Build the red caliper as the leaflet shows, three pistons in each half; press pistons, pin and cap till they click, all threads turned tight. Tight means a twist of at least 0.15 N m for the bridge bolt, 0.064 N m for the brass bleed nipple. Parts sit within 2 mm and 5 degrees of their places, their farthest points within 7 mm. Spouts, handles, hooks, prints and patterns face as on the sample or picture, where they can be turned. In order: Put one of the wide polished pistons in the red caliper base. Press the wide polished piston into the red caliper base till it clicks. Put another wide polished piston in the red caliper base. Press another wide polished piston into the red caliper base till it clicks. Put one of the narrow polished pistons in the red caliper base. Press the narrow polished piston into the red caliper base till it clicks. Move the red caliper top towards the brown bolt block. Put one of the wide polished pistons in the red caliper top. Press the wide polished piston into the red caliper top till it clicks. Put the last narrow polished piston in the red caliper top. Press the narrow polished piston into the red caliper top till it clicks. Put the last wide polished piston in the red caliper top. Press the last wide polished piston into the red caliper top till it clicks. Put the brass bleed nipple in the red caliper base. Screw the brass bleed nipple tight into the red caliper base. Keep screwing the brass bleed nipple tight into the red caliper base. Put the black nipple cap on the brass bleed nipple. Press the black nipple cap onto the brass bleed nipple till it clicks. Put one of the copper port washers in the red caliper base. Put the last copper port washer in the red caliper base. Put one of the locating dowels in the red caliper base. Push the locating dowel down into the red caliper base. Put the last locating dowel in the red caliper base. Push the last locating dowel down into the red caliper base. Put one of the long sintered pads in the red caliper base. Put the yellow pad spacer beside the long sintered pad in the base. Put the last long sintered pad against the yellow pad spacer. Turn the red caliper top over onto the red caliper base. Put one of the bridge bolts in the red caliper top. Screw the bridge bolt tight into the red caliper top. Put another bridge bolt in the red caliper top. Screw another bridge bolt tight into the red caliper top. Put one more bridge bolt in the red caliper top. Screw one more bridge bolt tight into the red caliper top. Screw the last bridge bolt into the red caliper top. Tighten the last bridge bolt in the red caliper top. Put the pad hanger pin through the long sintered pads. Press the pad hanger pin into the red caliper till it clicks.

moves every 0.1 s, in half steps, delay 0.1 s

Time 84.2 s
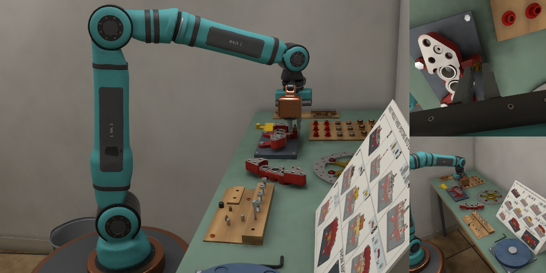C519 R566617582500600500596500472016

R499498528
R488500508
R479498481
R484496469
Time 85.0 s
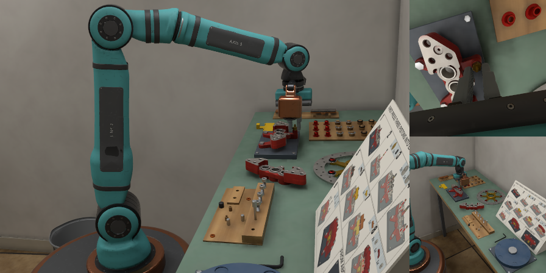C519 R565617582500600500596500472016

R499500528
R488498508
R481498483
R481496468
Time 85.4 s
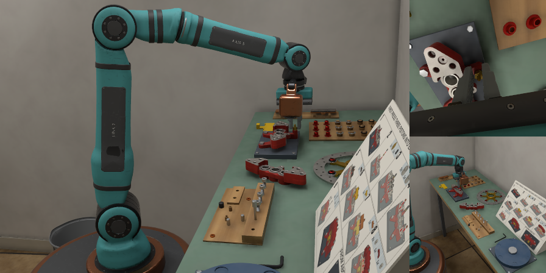C519 R566617585500600499596500472016

R489496471
R497496489
R503498506
R504498513
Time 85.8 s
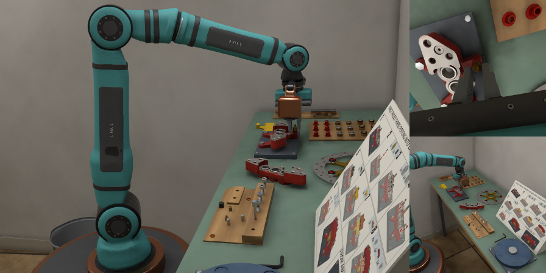C519 R565617582501600500596499472015

hold
hold
hold
hold
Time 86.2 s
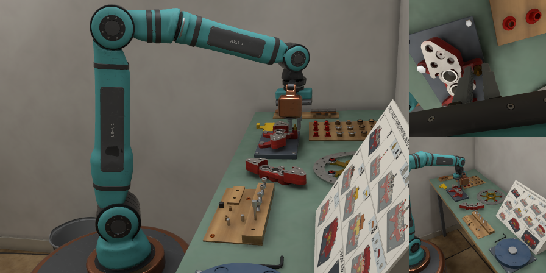C519 R566617583500600500596500472015

R497498500500458500500
R497498500500418500500
R497498500500384500500
R499498499500384500500
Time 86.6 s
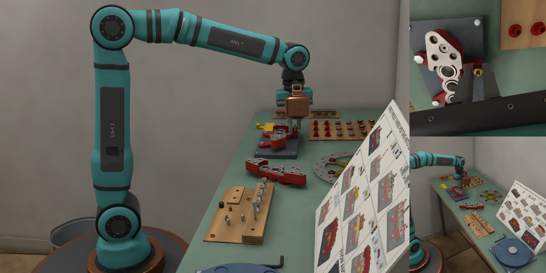C519 R566617583500600500600500509015

R499498499500416500500
R499496499500456500500
hold
hold
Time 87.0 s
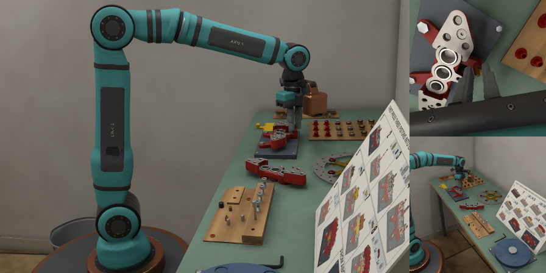C519 R566617583500600500589500545015

hold
R499498499500500500493
hold
hold
hold
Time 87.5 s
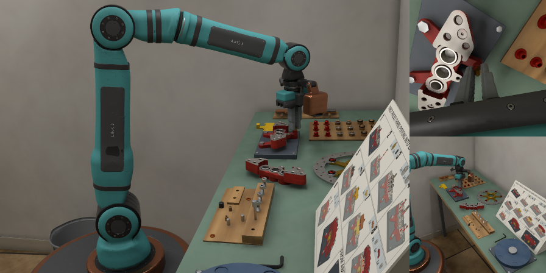C519 R566617583500600500589500545011

R497498500500506500496
R497498500500536500500
R497498500500570500500
R499498499500598500500
R499498499500602500500
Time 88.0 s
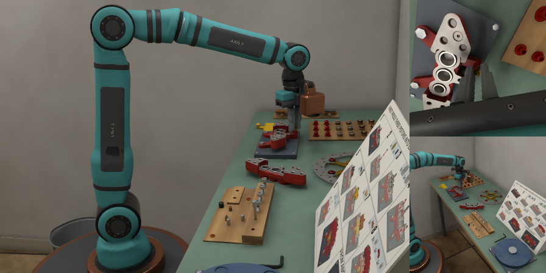C519 R566617584500600500598500522012

R499498499500574500500
R497498500500540500500
hold
hold
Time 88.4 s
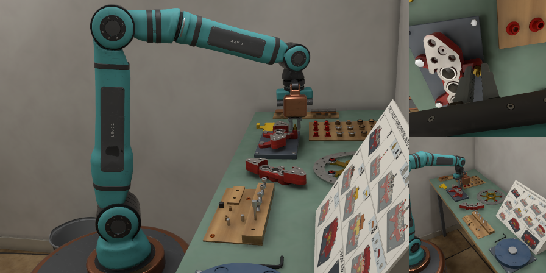C519 R566617584500600500598500482013

hold
R499498499500500500510
R499498499500500500506
hold
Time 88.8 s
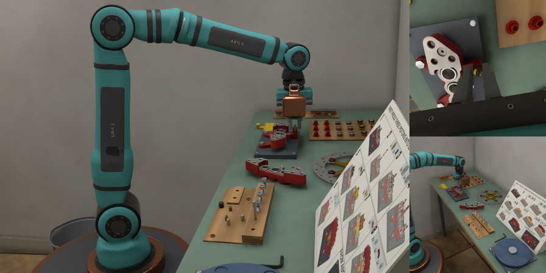C519 R566617583500600499598500482019

hold
R497494500
R497482500
R497464497
R490436487500502500500
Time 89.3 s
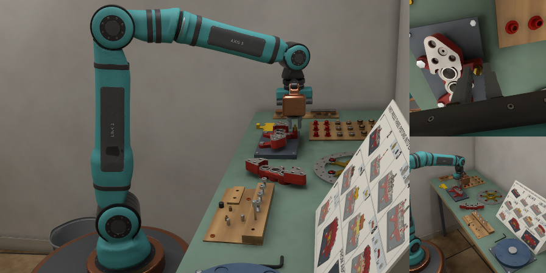C519 R566615584500600499598500482019

R482420473500504500500
R462438443500508500500
R444472412501510499500
R432504394500512500500
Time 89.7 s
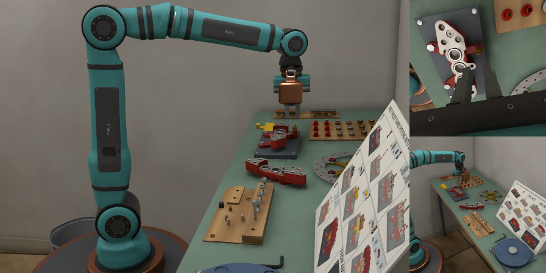C519 R561605576500600500598500478019

R428514387500512500500
R425518387500514500500
R425520387500514500500
R425518387499514501500
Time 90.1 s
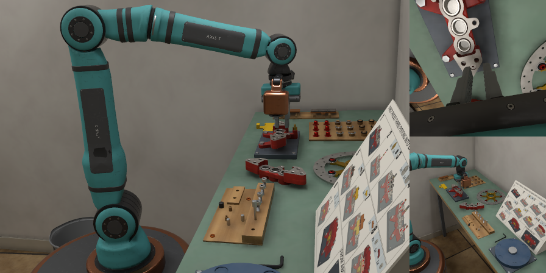C519 R548608557500600501596500471019

R426518385499512501500
R426518385497512500500
R426518385497512500500
R426518385497514500500
